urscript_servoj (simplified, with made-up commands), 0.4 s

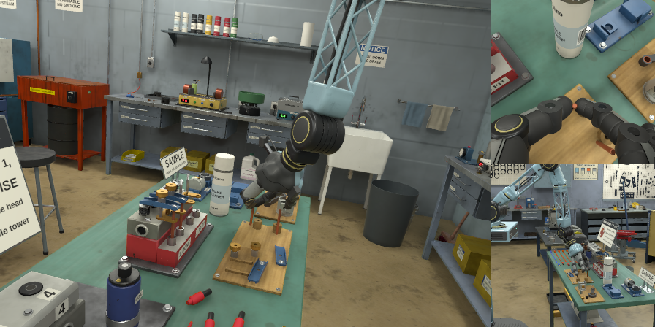R joints 11 45 6 129 35 -35 74, 675 -131 82, 52 -33 -79, -49 -87 5, 1, tips 0 -12 175, 30 104 173, 0 12 178, -30 102 173. Torso joints 566. Camera 392 674 415, 36 -89 -27, -91 -40 12
servoj([0.1841, 0.7904, 0.1111, 2.2539, 0.6185, -0.6143, 1.2960])
rq_move(254)
set_thumb([0.000, -0.012, 0.175])
set_index([0.030, 0.104, 0.173])
set_middle([0.000, 0.012, 0.178])
set_ring([-0.030, 0.102, 0.173])
set_torso([0.566])

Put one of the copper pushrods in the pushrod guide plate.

servoj([0.1760, 0.6900, 0.1177, 2.2302, 0.5480, -0.4490, 1.1717])
rq_move(255)
set_thumb([0.000, 0.001, 0.170])
set_index([0.030, 0.098, 0.176])
set_middle([0.000, -0.008, 0.168])
set_ring([-0.030, 0.095, 0.176])
